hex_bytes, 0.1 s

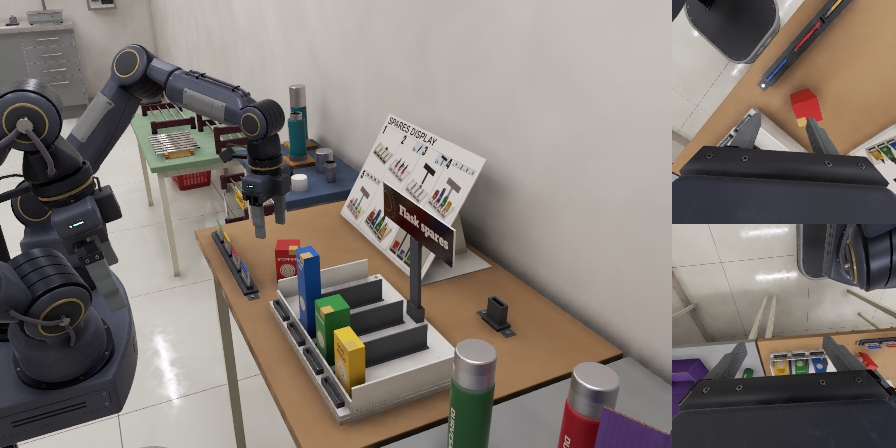R -299 374 647, 19 98 9, -40 0 92, 110. L -150 516 1092, 0 100 0, 45 0 89, 65. Base. Camera 667, -1 43 90, 100 3 0

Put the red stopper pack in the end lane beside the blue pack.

8008008008008008000007D58838547F67FF67B694800800800
